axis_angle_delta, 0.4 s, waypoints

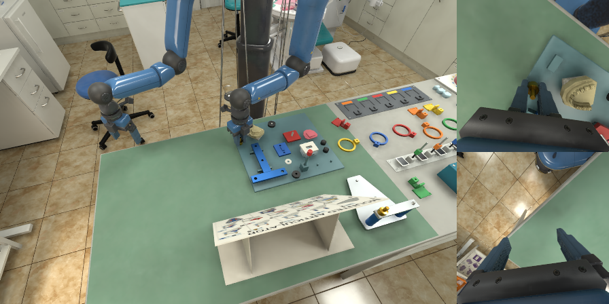R 492 -397 86, 0 0 -100, 0 100 0, 94. L 343 48 31, 0 0 -100, -78 62 0, 23. Base. Camera 957 211 761, -58 -21 -79, -29 96 -4

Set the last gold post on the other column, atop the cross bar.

right position: 0.0 0.0 0.0
left position: 0.0 0.0 1.7; rotation: 0.25 0.62 -0.75 0.5; gripper: 1.9
base: 0.1 0.0 0.0
